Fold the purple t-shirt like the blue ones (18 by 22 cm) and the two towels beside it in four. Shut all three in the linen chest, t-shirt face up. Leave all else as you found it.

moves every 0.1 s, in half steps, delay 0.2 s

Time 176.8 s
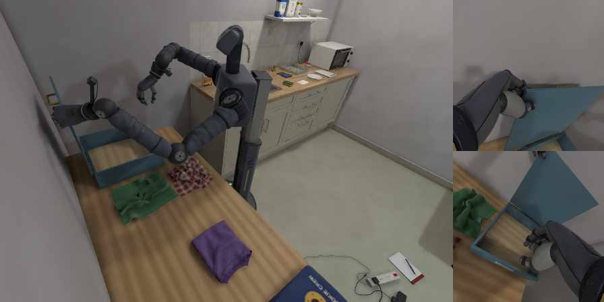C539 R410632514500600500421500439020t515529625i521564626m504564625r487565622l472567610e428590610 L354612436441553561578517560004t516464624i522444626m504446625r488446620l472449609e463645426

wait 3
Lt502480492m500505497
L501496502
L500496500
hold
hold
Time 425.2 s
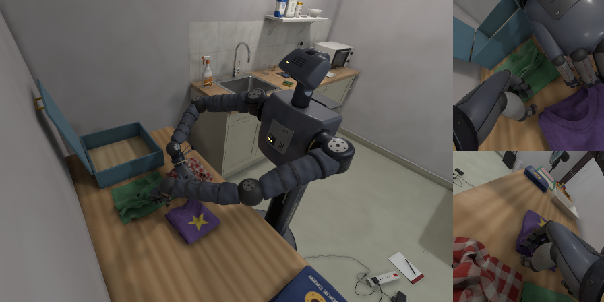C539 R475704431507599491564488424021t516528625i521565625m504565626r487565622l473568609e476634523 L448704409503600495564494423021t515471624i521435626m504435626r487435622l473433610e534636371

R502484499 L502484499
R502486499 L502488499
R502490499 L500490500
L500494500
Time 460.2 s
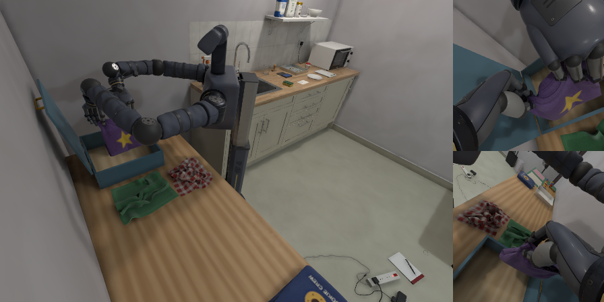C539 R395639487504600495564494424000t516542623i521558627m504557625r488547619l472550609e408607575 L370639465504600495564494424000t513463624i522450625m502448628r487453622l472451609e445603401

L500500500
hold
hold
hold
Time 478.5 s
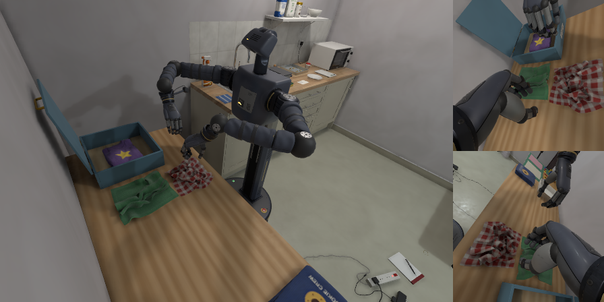C539 R450655487500600499542499409031t514524625i521570625m504570625r487570622l472573609e433609589 L482654436500600500597500476031t515476624i521430625m504430625r487430622l472428609e581608404

R496534551502530499500e514500556 L532534525502498499500
R495534549501530502500 L531534526500498500500
R495534549501530502500 L531534526500498500500
R497530545500526500500 L528530523500498500500
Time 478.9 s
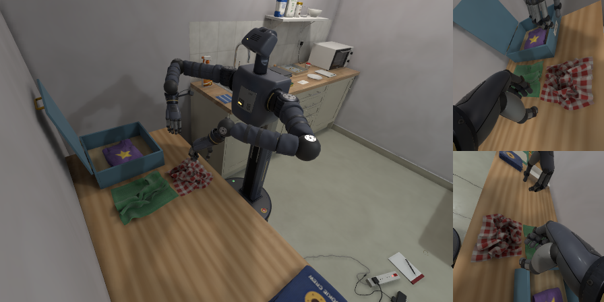C539 R449662498500600500520500402031t514524625i521570625m504570625r487570622l472573609e436610602 L489662442500600500597500477031t515476624i521430625m504430625r487430622l472428609e586611404

R499526538500522500500 L525526520500498500500
R498520528500518500500 L519520516e513504500
R499514520500512500500 L513514509e504500502
R498506510502506499500 L507506505e503498500
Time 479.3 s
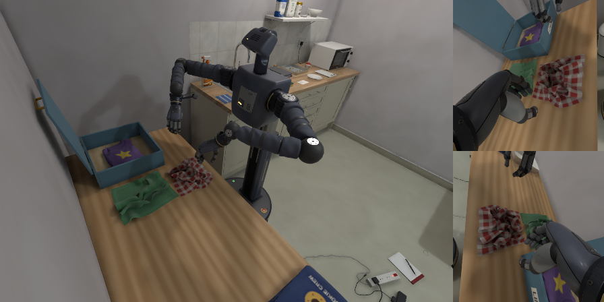C539 R449669507500600500501500400031t514524625i521570625m504570625r487570622l472573609e440612611 L495669447500600500598500479031t515476624i521430625m504430625r487430622l472428609e590613405

hold
hold
hold
hold
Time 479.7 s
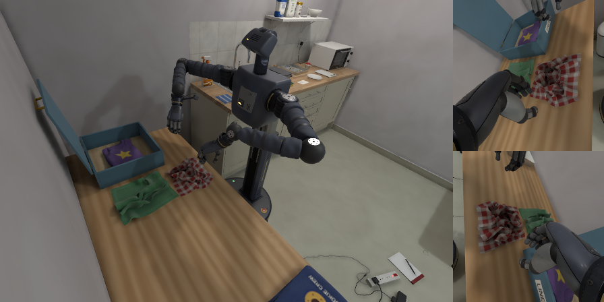C539 R448670509501600500496500400031t514524625i521570625m504570625r487570622l472573609e441612612 L496670448500600500598500479031t515476624i521430625m504430625r487430622l472428609e590613405

L500500500
R506504500500502500500t501504500i500499500m500499500r500498500l500497500 L501506502500498500500t500497500r500501500l500502500
R516512500498504501500t501511498i500496499m500497499 L504514507500494500500t501491498i500503499m500502499
R529520496498508501500t501505499i500499500m500499500 L506524516500490500500t500496499i500501500m500501500
R540530494500512500500t501510497i500495499m500497499 L508532522500488500500t501491498i500504500m500503500r500501500
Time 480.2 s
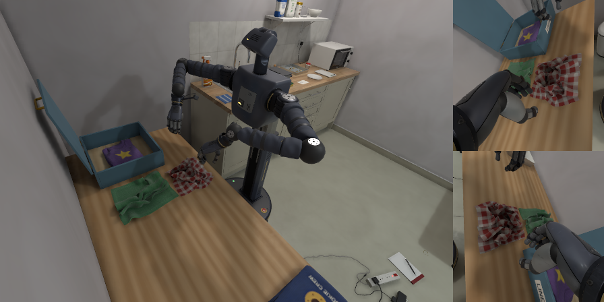C539 R449671509500600500495500400029t515525625i521569625m504570625r487569622l472571609e441613612 L496671448500600500598500480030t515475624i521430625m504430625r487430622l472428609e590614405

R543538495500516500500t500495501i500500501m500499501 L509538526500486503500t500502501i500498501m500499501
R543540495498516501500m500499500 L509540526500484503500t499505501i500499500m500501500
R541542496498516501500 L510538523501484502500i500499500
R539546496497516500500 L508536522501484502500
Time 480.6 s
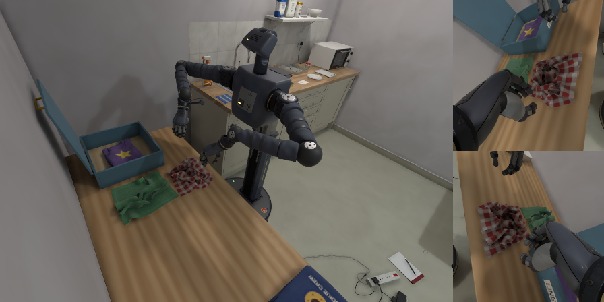C539 R458678508500600499486499401020t516531623i521566625m504567625r487568622l472570609e439618608 L498678453499600500599501490022t516469623i521432625m504431625r487431622l472429609e588620405

R533548495497518500500e495536473 L507538520498482501500
R529550496498518501500e496538471 L506538522498482501500
R521554497498518501500e500544476 L506536519500482503500
R513558500497518500500 L505534515500484503500
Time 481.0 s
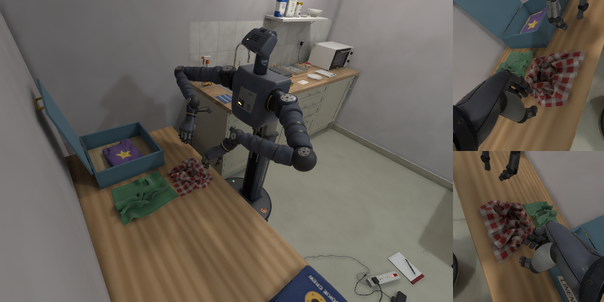C539 R466688507499600498473498404026t515526624i521567626m504567625r487568622l472570609e438626603 L500687458498600500600502503028t515474624i521432625m504432625r487431622l472429609e585627406

R506558500498512501500 L503532513500488500500
R503558500 L502528511
R500556500 L502526509
R500550500 L501520504
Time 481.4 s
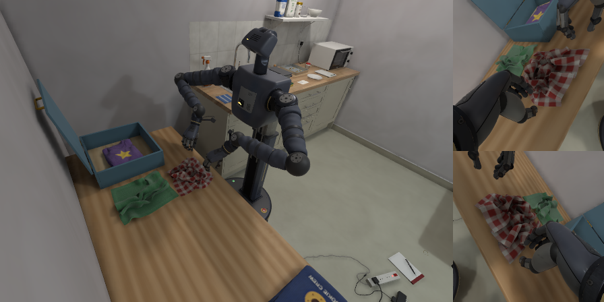C539 R468701507498600497463497407026t515526624i521567626m504567625r487568622l472570609e440635600 L500694462497600500599503514028t515474624i521432625m504432625r487431622l472429609e582634408

R500540500 L501514504
R500528500 L500510503e497502500
R498516501 Le497498500
R498506501
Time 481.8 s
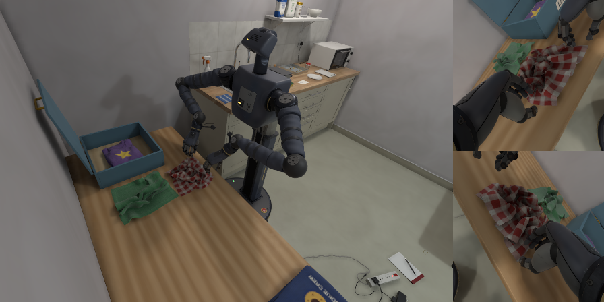C539 R468710507498600497463497407026t515526624i521567626m504567625r487568622l472570609e441639599 L501698463497600499599503514028t515474624i521432625m504432625r487431622l472429609e582636408

hold
hold
hold
hold
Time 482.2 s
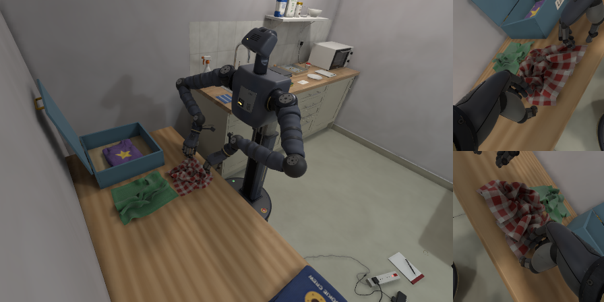C539 R468713507498600497463496407026t515526624i521567626m504567625r487568622l472570609e441640599 L501699463497600500599503514028t515474624i521432625m504432625r487431622l472429609e582636408

hold
R502498499
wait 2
R499500498
hold
R500500500
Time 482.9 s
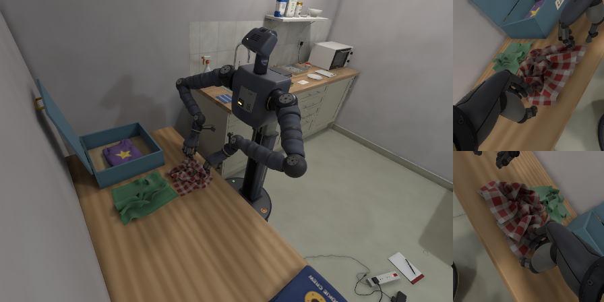C539 R468712506498600497463497407026t515526624i521567626m504567625r487568622l472570609e441640599 L501699463497600500599503514028t515474624i521432625m504432625r487431622l472429609e582636408

R500502500
R498510501
R497518500e499504496
R497522500e500506494
R494520500e502506496
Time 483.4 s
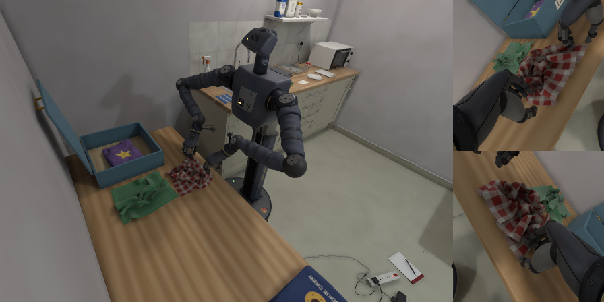C539 R468713506498600497463496407026t515526624i521567626m504567625r487568622l472570609e441641599 L501699463497600500599503514028t515474624i521432625m504432625r487431622l472429609e582636408

R498512501 L500500500
hold
hold
Rt500501500i500498500r500498500l500499500
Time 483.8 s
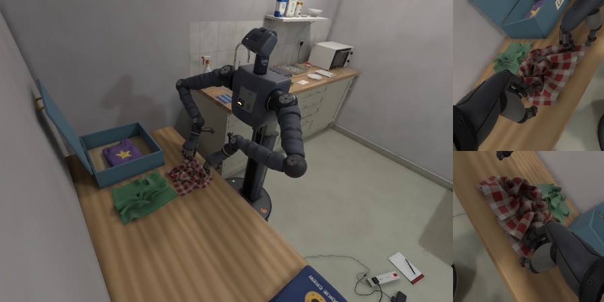C539 R467717506498600497463496407026t515526624i521567626m504567625r487568622l472570609e441641598 L501699463497600499599503514028t515474624i521432625m504432625r487431622l472429609e582636408

Rt500505500i500494500m500495500r500494500l500495500
Ri500494500
Ri500493500r500494500l500494500
Rt500506500i500493500m500495500r500494500l500494500
Ri500493500m500495500r500494500l500494500
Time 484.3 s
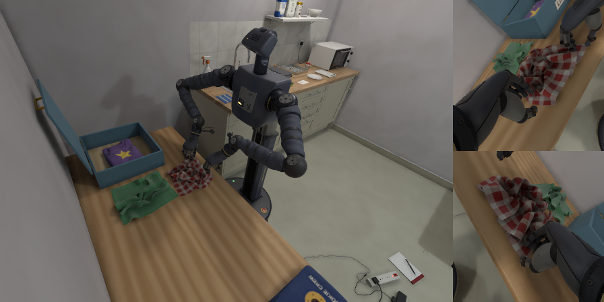C539 R468717507499600497463497407020t515528625i521563626m504564625r487563622l472566610e441641598 L501699463497600499599503514028t515474624i521432625m504432625r487431622l472429609e582636408

Rt500506500i500493499m500495500r500494500l500494500
Rt500507499i500493499m500495500r500494500l500494500
Rt500507499i500494499m500495500r500494500l500494500
Rt500507499i500495499m500495500r500494499l501494500
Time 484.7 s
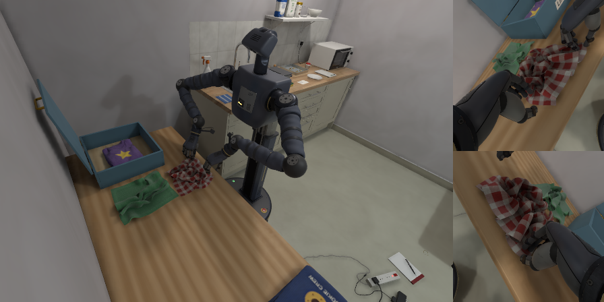C539 R468717506499600497463497407010t515531625i521555626m504558625r487556622l472559610e441641598 L501699463497600499599503514028t515474624i521432625m504432625r487431622l472429609e582636408

Rt500506500i500495499m500495500r500494499l501494500
Rt500506500m500495500
Rt500507500m500494500
Rt500509499m500494499
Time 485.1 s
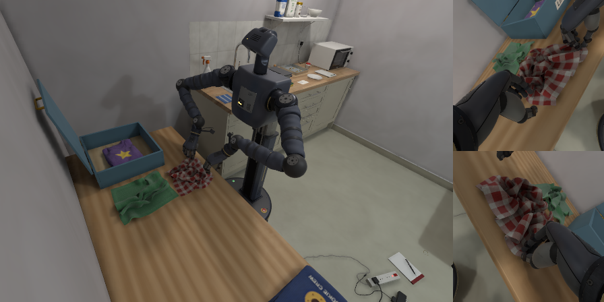C539 R468717506498600497463497407000t515536625i521549625m504553626r487549621l472552610e441641598 L501699463497600499599503514028t515474624i521432625m504432625r487431622l472429609e582636408

Rt500510499
Rt501514496i499495498m501495498
Rt503530487i498486494m501490495
Rt506546475i497478488m502485492
